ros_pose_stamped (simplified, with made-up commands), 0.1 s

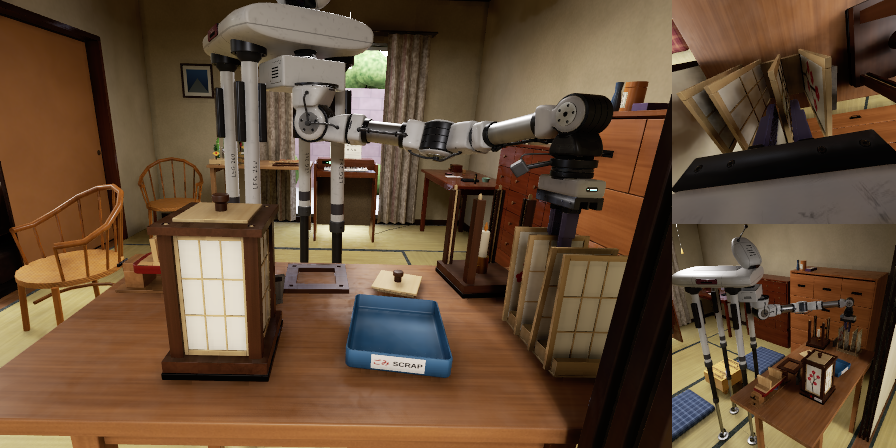R 890 161 186, 4 -2 -100, -87 50 -4, 19. Base. Camera 1209 -497 386, -83 49 -27, 50 86 3
pose: {position: {x: 0.8901, y: 0.1612, z: 0.1865}, orientation: {x: -0.500, y: 0.866, z: -0.019, w: 0.010}}
gripper: {position: 0.0185}
base: {forward: 0.0000, left: 0.0000, turn_left: 0.000}

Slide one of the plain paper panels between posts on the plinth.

pose: {position: {x: 0.8899, y: 0.1613, z: 0.1809}, orientation: {x: -0.500, y: 0.865, z: -0.019, w: 0.011}}
base: {forward: -0.0001, left: -0.0001, turn_left: 0.000}
